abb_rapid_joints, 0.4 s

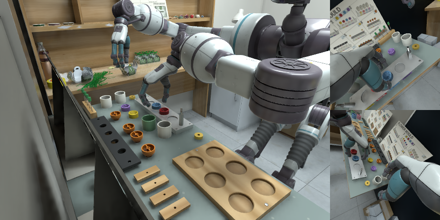R joints -35 83 91 106 111 -76 -29, 572 -564 176, 0 0 -100, 77 64 0, 55, tips 22 20 153, 34 96 155, 9 96 155. L joints 125 -1 -87 110 52 -92 92, 559 -324 52, -1 -5 -100, -95 30 0, 55, tips 21 -20 153, 34 -95 154, 9 -95 154. Torso joints 273. Camera 1020 336 408, -55 -71 -45, -79 62 -2
T_ROB_R: MoveAbsJ [-35.4,83.1,91.1,106.3,111.3,-76.3,-28.8], vmax, fine, tool0;
T_ROB_R: g_MoveTo 55.5;
T_ROB_R: Set_thumb [21.6,20.0,153.4];
T_ROB_R: Set_index [33.9,95.7,154.6];
T_ROB_R: Set_middle [9.1,95.9,154.7];
T_ROB_L: MoveAbsJ [125.0,-0.9,-87.3,109.6,52.3,-91.9,92.0], vmax, fine, tool0;
T_ROB_L: g_MoveTo 54.7;
T_ROB_L: Set_thumb [21.3,-19.9,152.9];
T_ROB_L: Set_index [34.1,-95.2,154.4];
T_ROB_L: Set_middle [9.1,-94.9,154.2];
Set_torso [272.8];

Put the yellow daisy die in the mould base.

T_ROB_R: MoveAbsJ [-35.2,83.1,91.4,106.2,111.4,-76.7,-28.7], vmax, fine, tool0;
T_ROB_R: g_MoveTo 55.2;
T_ROB_R: Set_thumb [21.7,19.7,153.4];
T_ROB_L: MoveAbsJ [126.5,2.4,-85.7,106.9,56.0,-80.9,74.5], vmax, fine, tool0;
T_ROB_L: g_MoveTo 55.4;
T_ROB_L: Set_thumb [21.4,-20.0,152.9];
T_ROB_L: Set_index [34.0,-96.1,154.4];
T_ROB_L: Set_middle [9.1,-95.7,154.2];
Set_torso [269.3];
